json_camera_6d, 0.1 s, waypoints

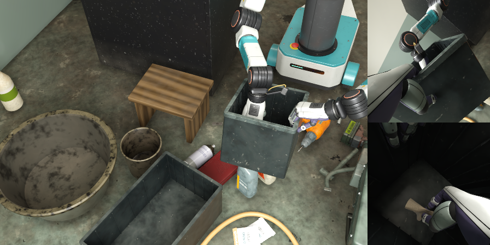R 273 17 1547, 20 37 91, -33 90 -30, 0, tips 19 43 121, 21 57 122, 6 36 87, -9 32 78, -18 32 70. L 376 13 1416, -31 68 66, 83 53 -16, 2, tips 16 -33 122, 22 -51 120, 4 -48 120, -12 -48 119, -27 -59 107. Camera 1583, -7 -63 -77
{"right": {"position": [0.273, 0.017, 1.547], "rotation": [0.923, 0.239, -0.303, -0.330, 0.896, -0.297], "gripper": 0.000, "thumb": [0.019, 0.043, 0.121], "index": [0.021, 0.057, 0.122], "middle": [0.006, 0.036, 0.087], "ring": [-0.009, 0.032, 0.078], "little": [-0.018, 0.032, 0.070]}, "left": {"position": [0.376, 0.013, 1.416], "rotation": [0.465, -0.501, 0.730, 0.831, 0.532, -0.164], "gripper": 0.002, "thumb": [0.016, -0.033, 0.122], "index": [0.022, -0.051, 0.120], "middle": [0.004, -0.048, 0.120], "ring": [-0.012, -0.048, 0.119], "little": [-0.027, -0.059, 0.107]}}

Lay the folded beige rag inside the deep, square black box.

{"right": {"position": [0.267, 0.043, 1.549], "rotation": [0.921, 0.242, -0.305, -0.342, 0.877, -0.338], "gripper": 0.000, "thumb": [0.019, 0.049, 0.118], "index": [0.021, 0.046, 0.118], "middle": [0.006, 0.036, 0.086], "ring": [-0.009, 0.031, 0.077], "little": [-0.018, 0.032, 0.071]}, "left": {"position": [0.375, 0.009, 1.412], "rotation": [0.461, -0.493, 0.738, 0.815, 0.564, -0.132], "gripper": 0.000, "thumb": [0.019, -0.077, 0.093], "index": [0.020, -0.043, 0.117], "middle": [0.006, -0.034, 0.110], "ring": [-0.011, -0.045, 0.117], "little": [-0.026, -0.056, 0.107]}}
